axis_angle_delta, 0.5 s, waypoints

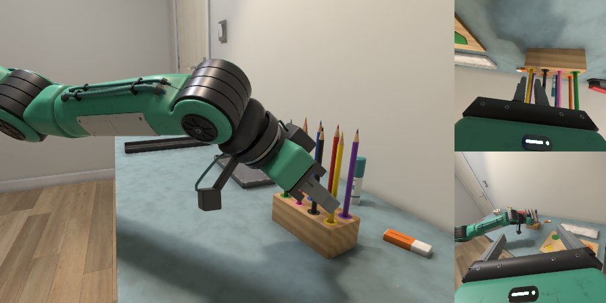R 507 -474 1104, 73 65 -22, 65 -76 -7, 110. L 805 -204 870, 74 -7 -67, 10 100 0, 18. Camera 552 -485 1050, 34 89 -30, 93 -36 0

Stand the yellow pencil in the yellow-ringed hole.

right position: 0.0 0.0 0.0
left position: -8.8 0.9 3.9; rotation: -0.27 -0.24 -0.93 0.2; gripper: 5.7
